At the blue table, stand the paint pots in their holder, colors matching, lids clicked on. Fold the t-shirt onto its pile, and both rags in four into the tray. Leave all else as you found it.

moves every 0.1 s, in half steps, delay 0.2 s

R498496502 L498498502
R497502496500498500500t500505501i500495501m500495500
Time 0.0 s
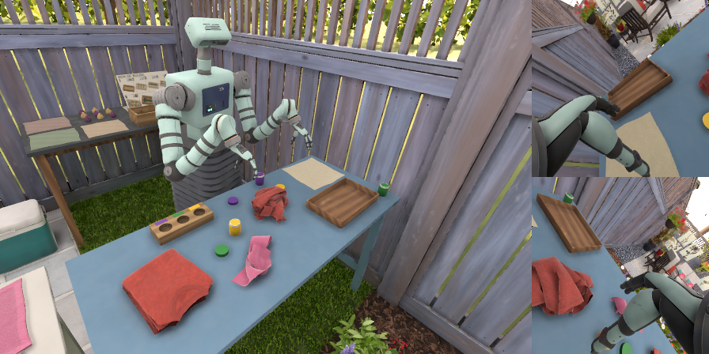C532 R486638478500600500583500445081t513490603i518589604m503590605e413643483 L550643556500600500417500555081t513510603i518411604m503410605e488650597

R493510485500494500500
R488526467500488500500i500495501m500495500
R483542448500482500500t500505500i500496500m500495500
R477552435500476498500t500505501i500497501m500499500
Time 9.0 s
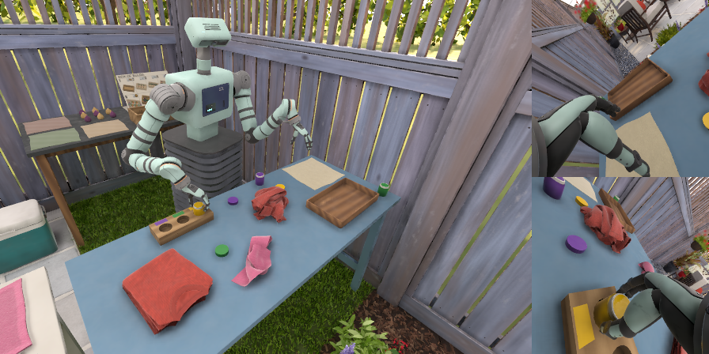C532 R437678468500600499597500476047t513509605i518569606m503570606e356645514 L550643556500600500417500555081t513510603i518411604m503410605e488650597

hold
Rm501502500
hold
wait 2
R500488502t500498500i500502500m500502500
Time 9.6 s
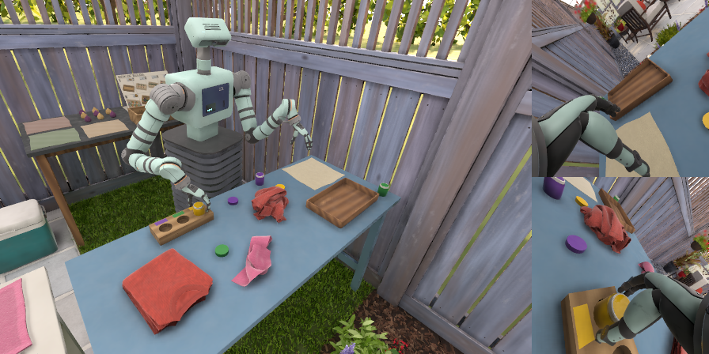C532 R437678468500600499597500476066t513500605i518578606m504579606e356645514 L550643556500600500417500555081t513510603i518411604m503410605e488650597

R500476502e501498492
R500458502e497494482
R503444506502498500500e493486471
R517444515502492500500
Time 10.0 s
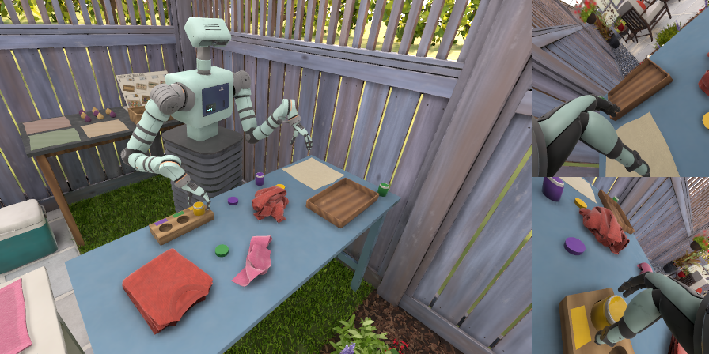C532 R437675468500600499597500476070t513498605i518580606m504580606e356644514 L550643556500600500417500555081t513510603i518411604m503410605e488650597

R537454526500486500500
R560472541500476500500
R575488550500470500500e553516455
R582496555500468500500e566522460
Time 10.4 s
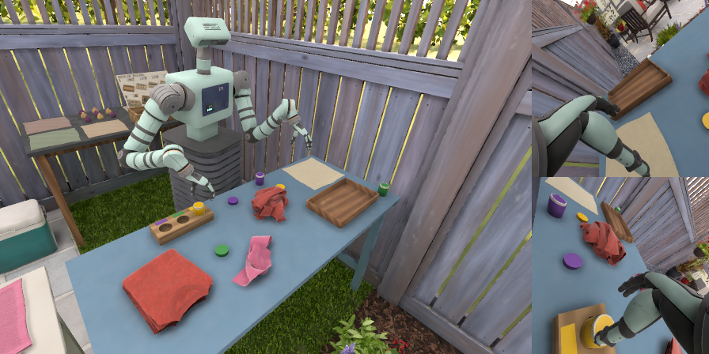C532 R443664472500600500599500484070t513498605i518580606m504581606e357642505 L550643556500600500417500555081t513510603i518411604m503410605e488650597

R582498555502466500500e573520463
R581498557502466498500e576516467
R579498560500468498500e579516473
R572498567500472498500e577518485
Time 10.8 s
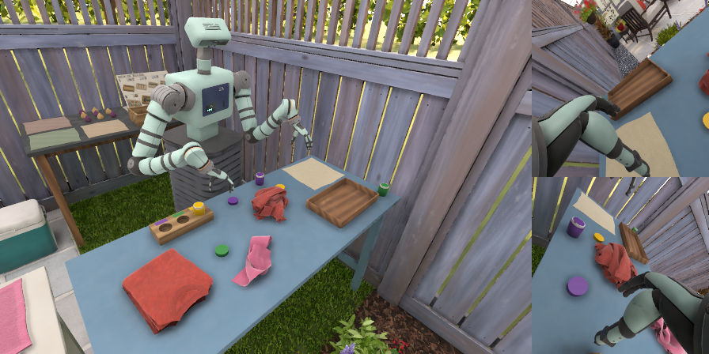C532 R461664483499600500600501509070t513498605i518580606m504581606e370646496 L551643555500600500417500555081t513510603i518411604m503410605e488650597

R563498575502478498500e571518502
R555498584502486500500e565520515
R549498589500490500500e561520524
R546498590500490498500e558518531
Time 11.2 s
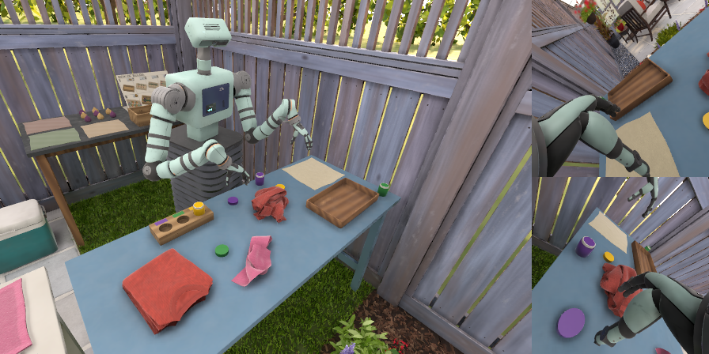C532 R477665498500600500596500528070t513498605i518580606m504581606e387649492 L551643555500600500417500555081t513510603i518411604m503410605e488650597

R545500588500488498500e558516533
R545500588502490500500e559514535
R543500588502490500500e559512537
R543500588500490500500e559508539
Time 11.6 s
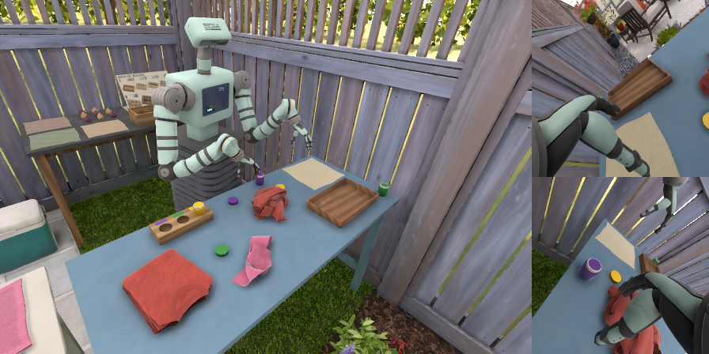C532 R487665518500600500594500535070t513498605i518580606m504581606e400653498 L550643556500600500417500555081t513510603i518411604m503410605e488650597

R543502586500490498500e559500523
R539512575502490498500e545492503
R530528558502492500500e532492495
R516542534e510496496
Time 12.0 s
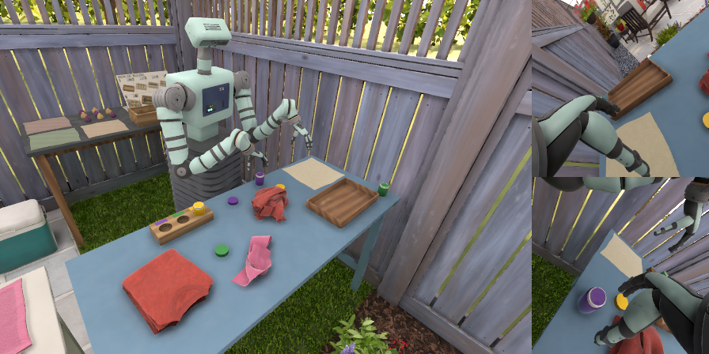C532 R497666536500600499591500542070t513498605i518580606m504581606e413655505 L551643556500600500417500555081t513510603i518411604m503410605e488650597

R504550511
R498550500
R496546501
R498534500
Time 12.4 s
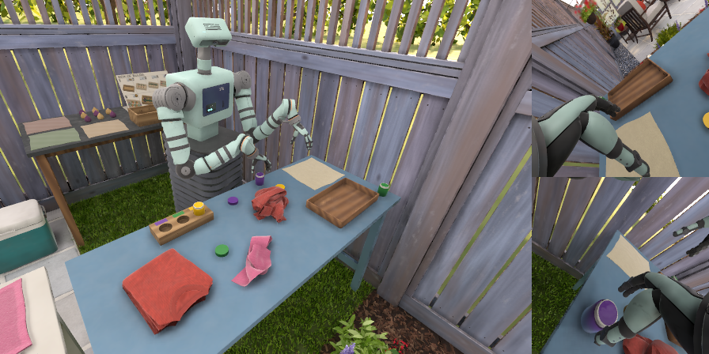C532 R501676543499600500590501544070t513498605i518580606m504581606e417654505 L551643556500600500417500555081t513510603i518411604m503410605e488650597

R500520500
R498508500
hold
hold
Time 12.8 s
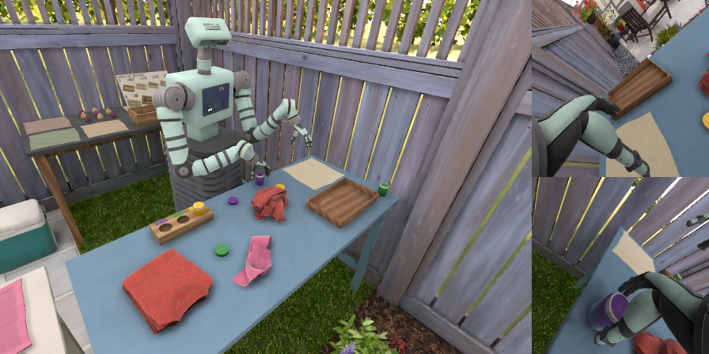C532 R500683543500600500590500544070t513498605i518580606m504581606e414655506 L551643556500600500417500555081t513510603i518411604m503410605e488650597

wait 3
R498498500
hold
R498498500
hold
hold
Rt500505500i500496500m500496500
hold
Ri500496500m500496500
Rt500504500i500496500m500495500
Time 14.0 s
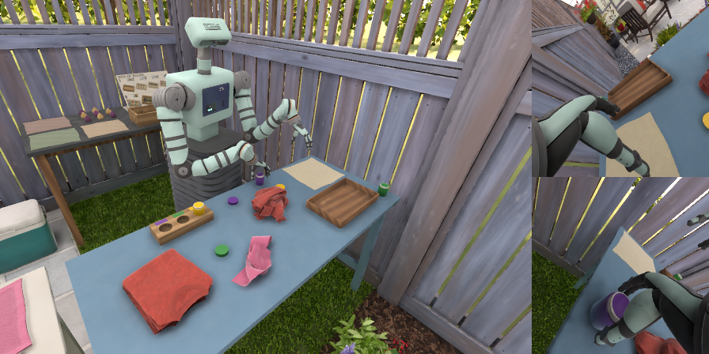C532 R500683542500600500590500544069t513498605i518580606m504580606e414655506 L551643556500600500417500555081t513510603i518411604m503410605e488650597

Rt499504500i500496500m500495500
Rt499504500i500496500m500495500
Rt500504500i500496500m500495500
Rt500504500i500496500m500495500
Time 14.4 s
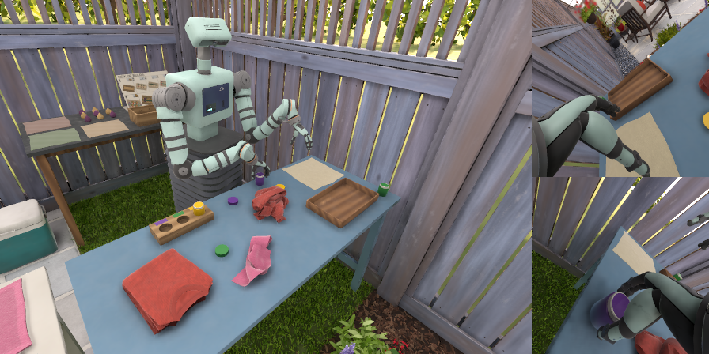C532 R500683542500600500590500544057t513504605i518574606m504574606e414655506 L551643556500600500417500555081t513510603i518411604m503410605e488650597

Rt500504500i500496500m500495500
Rt500504500i500495500m500494500
Rt500504500i500495500m500494500
Rt500499500i500495500m500499500
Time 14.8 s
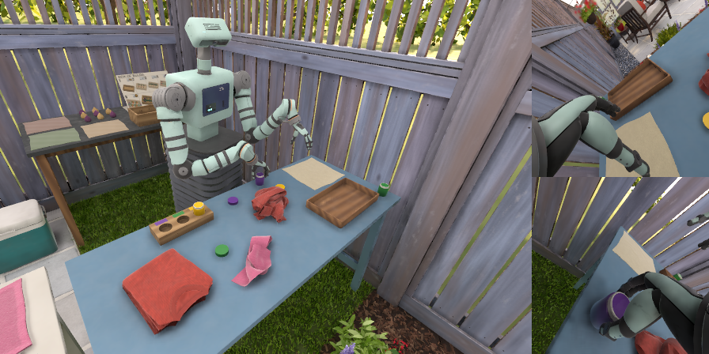C532 R500683542500600500590500544048t513509605i518569606m504568606e414655506 L551643556500600500417500555081t513510603i518411604m503410605e488650597

Ri500495500
Rt500504500i500498500m500497499
Rt501512499i499495499m500495499
Rt501519497i499492498m500493498
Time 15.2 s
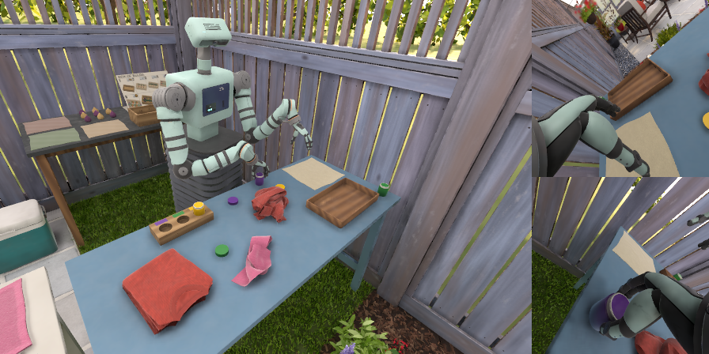C532 R500683543500600500590500544045t513508605i518565606m504566606e414655506 L551643556500600500417500555081t513510603i518411604m503410605e488650597

Ri499491498
Rt501518497i500489498m500492498
hold
hold
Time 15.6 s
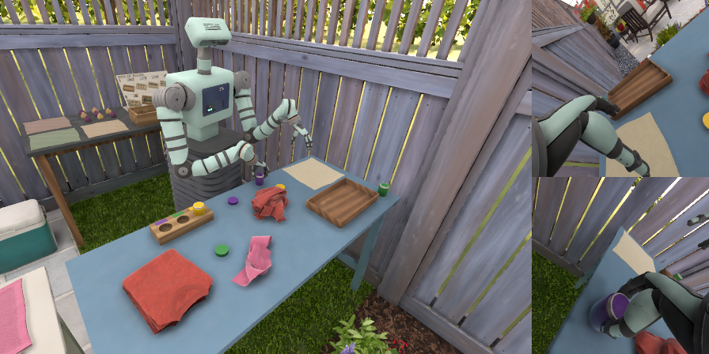C532 R500684542500600500590500544041t513511604i518565605m503565605e414655506 L551643556500600500417500555081t513510603i518411604m503410605e488650597

R498488500t500515498i500491499m500493499
R498476500t500512499i500493499m500494499
R500458500
R498444500500500498500
R495436493
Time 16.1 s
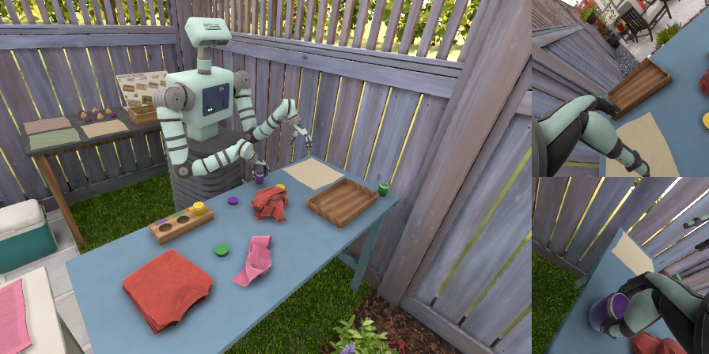C532 R500680542500600500590500544042t513510605i518565605m503565606e414654505 L551643556500600500417500555081t513510603i518411604m503410605e488650597

R489438482t500515498i499492499
R477450457500506500500t500517497i499491498m500493498
R465464435500510500500t500518497i499490498m500492498e466496469
R456476422500510500500
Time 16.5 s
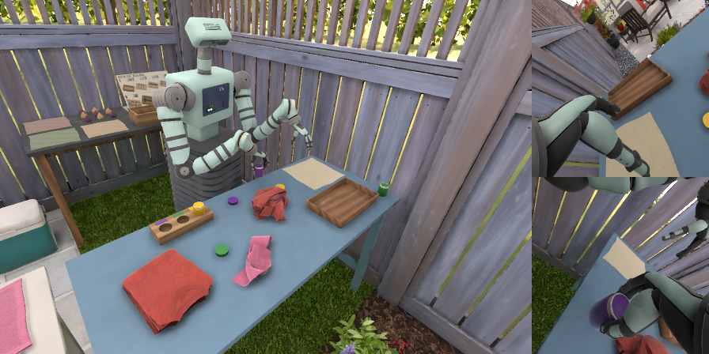C532 R499668539501600500590499544042t513510605i518564605m503565606e417653503 L551643556500600500417500555081t513510603i518411604m503410605e488650597

R454486419498510500500
R456488420498512500500
R458490420500512502500e443484465
R458490420500510502500e444482469
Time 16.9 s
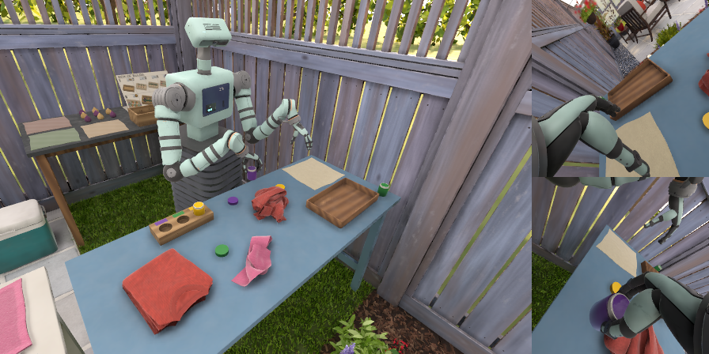C532 R489663522501600500593499536041t513510604i518564605m503564606e407651495 L550643556500600500417500555081t513510603i518411604m503410605e488650597

R456488420500510500500e442480469
R456488422498510500500e442478471
R456490420498510500500e445474475
R454492421500514500500e442474481
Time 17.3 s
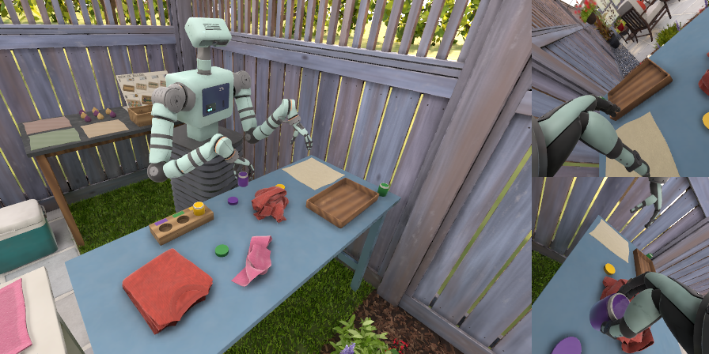C532 R480662504501600501596499529041t513510604i517564605m503564606e394647488 L551643556500600500417500555081t513510603i518411604m503410605e488650597

R452494423500516500500e443476489
R453496425498516500500e448478495
R452498423498516502500e451478498
R452498423498518502500e455480499
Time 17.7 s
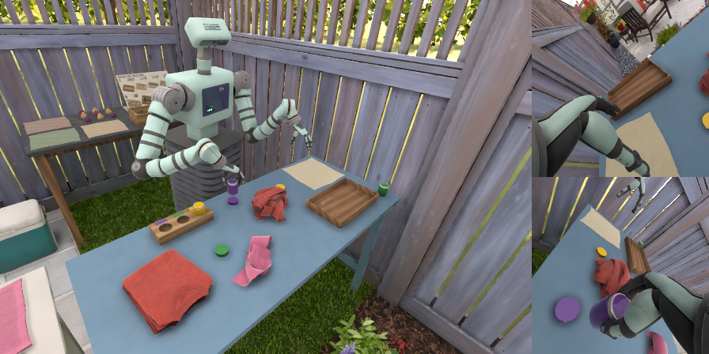C532 R470660487501600501598499519041t513510604i517564605m503564606e380642484 L550643556500600500417500555081t513510603i518411604m503410605e488650597

R453498425498518500500e458480501
R453498425498518500500e462482502
R453496425498516500500e468482501
R451496425500516500500e472484503
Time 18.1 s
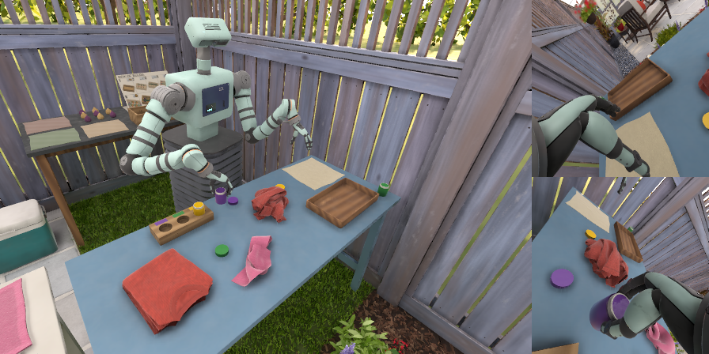C532 R460661469501600500600499506041t513510604i517564605m503564606e370637484 L550643556500600500417500555081t513510603i518411604m503410605e488650597

R451496425500518500500e476486502
R449498427498518500500e478488502
R444500434498518502500e477488506
R437500452498514502500e470490515
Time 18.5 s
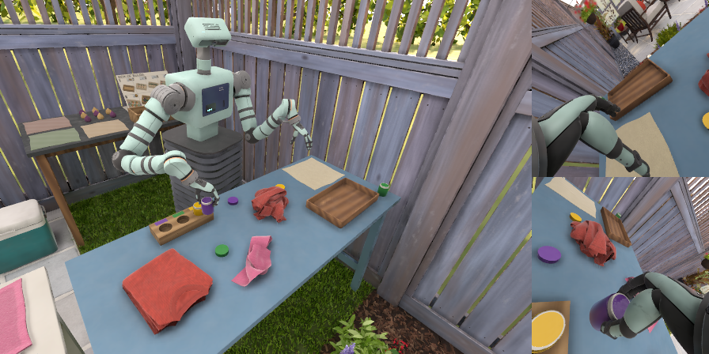C532 R449661452501600501600499493041t513510604i517564605m503564606e363634484 L550643556500600500417500555081t513510603i518411604m503410605e488650597

R428504472498510500500
R425508488498508500500
R425506499500508500500
R424506505500506500500
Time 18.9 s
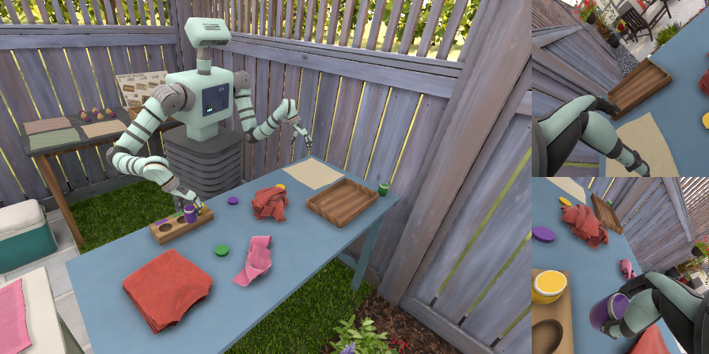C532 R434662442501600500599499483041t512510604i517564605m503564606e356632488 L550643555500600500417500555081t513510603i518411604m503410605e488650597

R424510507498506502500e465496546
R430512506500506502500e473500545
R436516505500506502500
R456524505
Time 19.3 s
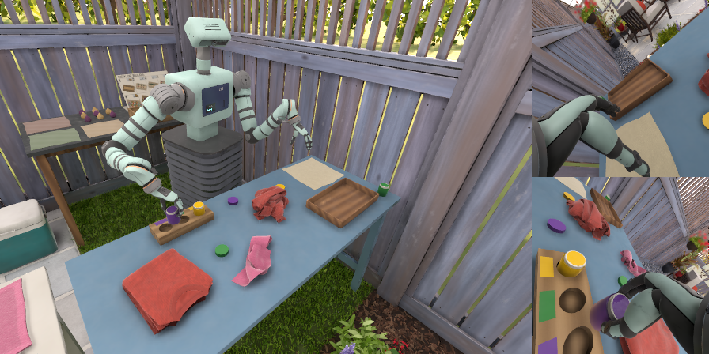C532 R418665443501600500598499478041t513510604i517564605m503564606e347630498 L550643556500600500417500555081t513510603i518411604m503410605e488650597

R476528504
R490522502
R498512502
R500504502
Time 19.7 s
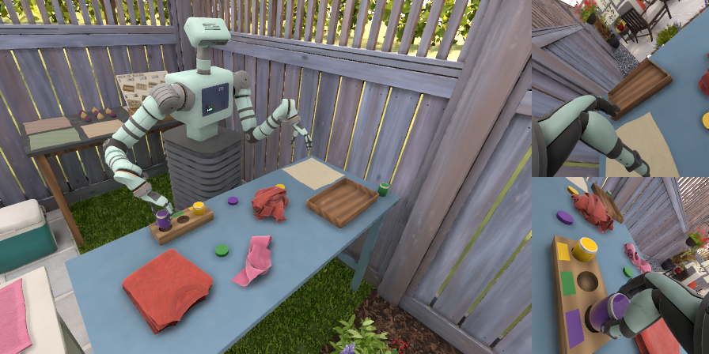C532 R409671443500600500597500476041t512510604i517564605m503564606e345631505 L550643556500600500417500555081t513510603i518411604m503410605e488650597

hold
hold
Rt499518498m501492498
hold
hold
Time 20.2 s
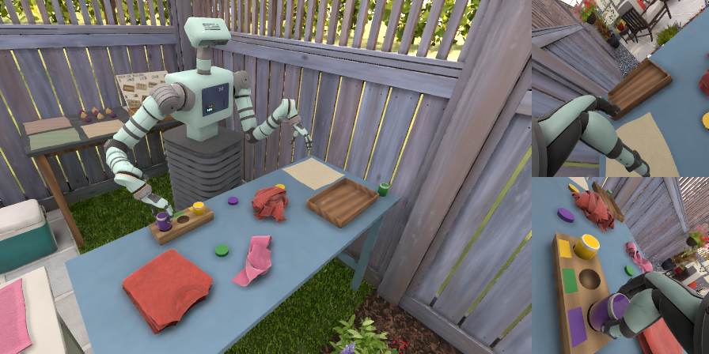C532 R409672443500600500597500476041t513510604i517564605m503564606e345632506 L550643556500600500417500555081t513510603i518411604m503410605e488650597

R501494504
R503494504
hold
hold
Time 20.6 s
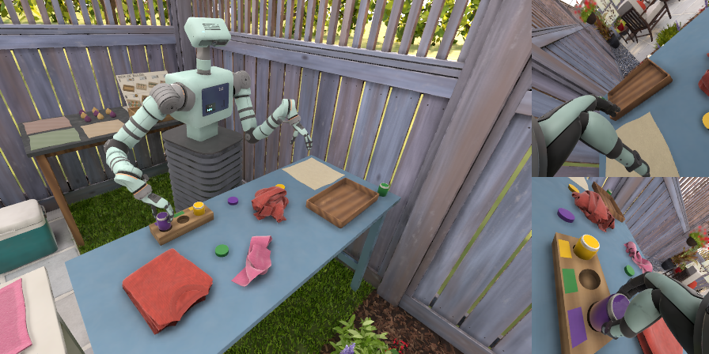C532 R409672443500600500597500476041t511510605i518564605m504564606e345632506 L550643555500600500417500555081t513510603i518411604m503410605e488650597

Rt502518497
hold
hold
R501500504
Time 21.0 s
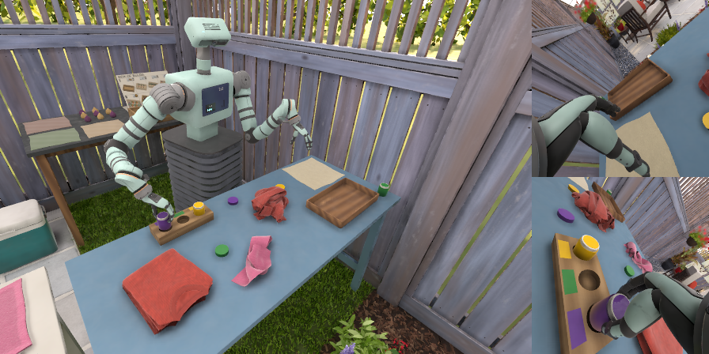C532 R410672443500600500597500476041t511510605i518564605m504564606e345632505 L550643556500600500417500555081t513510603i518411604m503410605e488650597

R501504504
R500506502
R500510502
R500512502
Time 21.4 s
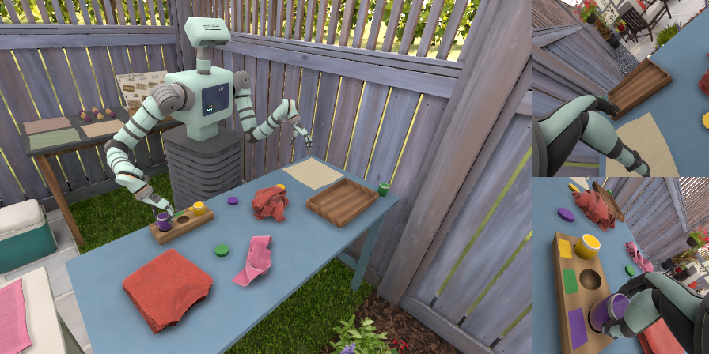C532 R410673443500600500597500476041t512510605i518564605m504564606e345632506 L550643556500600500417500555081t513510603i518411604m503410605e488650597

R498512502
R498510502
R501508504
R501504504
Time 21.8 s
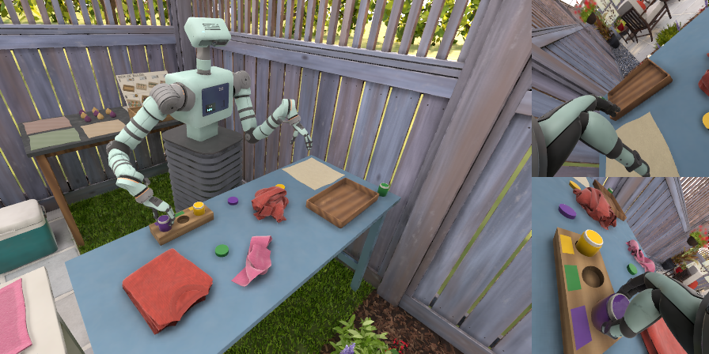C532 R410677443500600500597500476041t512510605i518564605m504564606e347634506 L550643556500600500417500555081t513510603i518411604m503410605e488650597

R500500502
hold
hold
R498498502t502513498i500493499m500494498
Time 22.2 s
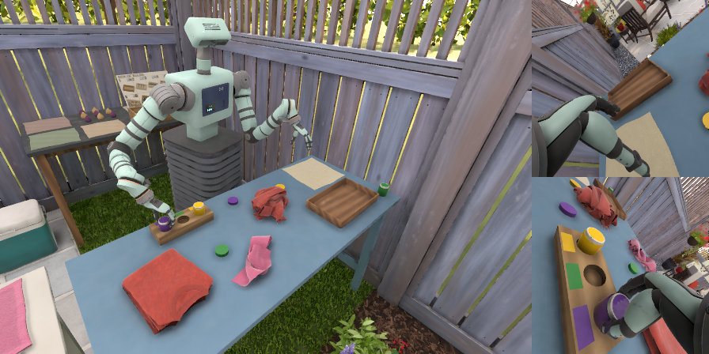C532 R410678443500600500597500476041t512510605i518564605m504564606e347635507 L550643556500600500417500555081t513510603i518411604m503410605e488650597

Rt501505500i500498500m500498500
Rt500499500i500501500m500501500
Ri500501500m500501500
Rt500498500i500502500m500502500
Rt500498500i500502500m500502500
Rt500495500i500507500m500507500
Rt500491500i500511500m500512500
Rt500493500i500510500
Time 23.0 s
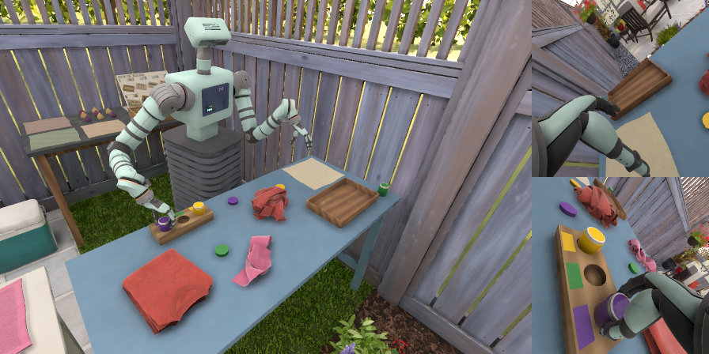C532 R410678443500600500597500476046t512508605i518567605m503567606e347635507 L550643556500600500417500555081t513510603i518411604m503410605e488650597

hold
Ri500503500
Rt501500500
hold
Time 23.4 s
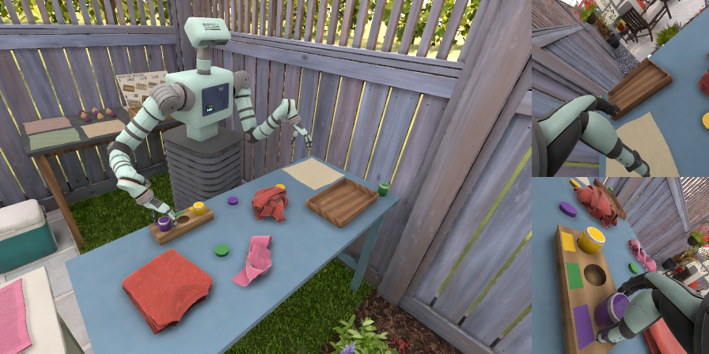C532 R410678443500600500597500476066t512500605i518578605m503578606e347635507 L550643556500600500417500555081t513510603i518411604m503410605e488650597

hold
R500486502t500498500i500502500m500502500
R500474502e495496497
R501458504
R505444505500498500500
R526444512500496500500
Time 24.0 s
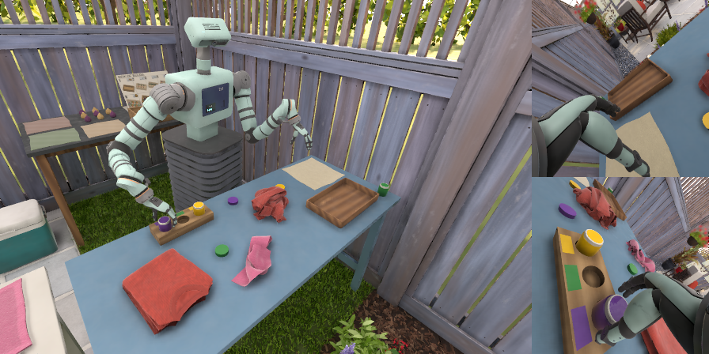C532 R410676443500600500597500476069t513499605i518580605m503580606e347634506 L550643556500600500417500555081t513510603i518411604m503410605e488650597

R552454520500492498500
R576472528500488498500e523504468
R591488533500488500500e538516463
R595494535500486500500e546520460
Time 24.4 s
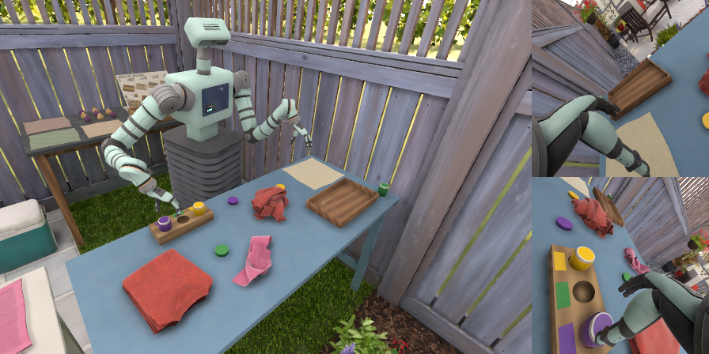C532 R416665445500600500598500479070t513498605i518581605m503580606e345630501 L550643556500600500417500555081t513510603i518411604m503410605e488650597

R593498537500486498500e550520461
R589500546500486498500e550522469
R581502557500486500500e547524480
R567506572500484500500e538526496
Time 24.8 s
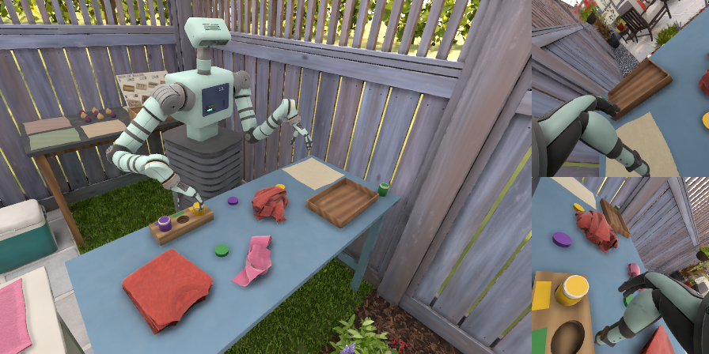C532 R436664452500600500599500489070t513498605i518581605m503580606e354633493 L551643556500600500417500555081t513510603i518411604m503410605e488650597

R553512584500484498500e530528511
R546516590500486498500e526530520
R544514590500486498500e530530521
R544514590502486500500e534530521
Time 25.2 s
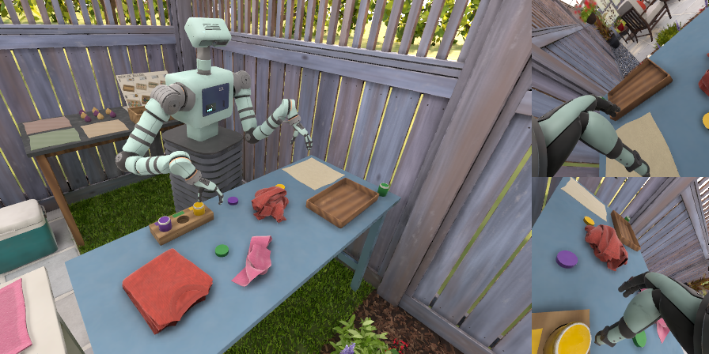C532 R452667467500600499600500501070t513498605i518581605m503580606e363639491 L550643555500600500417500555081t513510603i518411604m503410605e488650597

R544516590502486500500e538530522
R544518590500484500500e539532526
R541522586500484500500e540530530
R531530566502488500500
